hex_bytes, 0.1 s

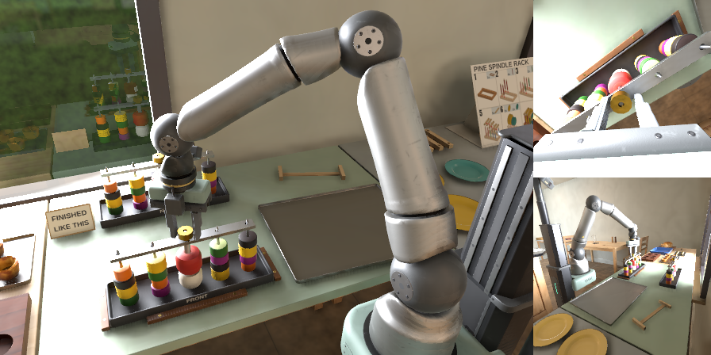R -163 556 666, 0 100 0, 99 0 -14, 39. Base. Camera 718, 0 53 85, 100 -1 0

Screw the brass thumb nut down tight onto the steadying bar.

8067FF7FF7FF8026A3A5F800800800
